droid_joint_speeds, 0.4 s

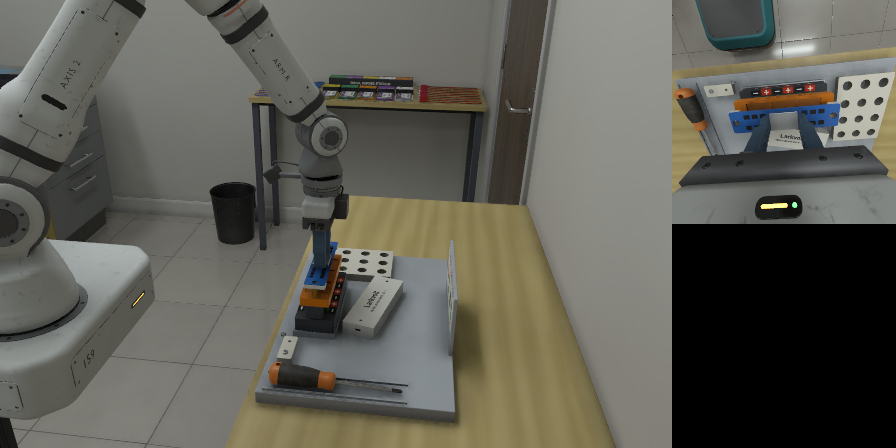R joints -34 30 116 0 35 34, 450 265 940, 0 0 -100, 0 100 0, 39. Torso joints 548. Base. Camera 613 -664 1440, -13 90 -42, 99 15 0

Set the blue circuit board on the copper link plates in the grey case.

[0.00, 0.04, 0.01, 0.00, -0.05, 0.00, 0.69, 0.000, 0.000, 0.000, 0.000]
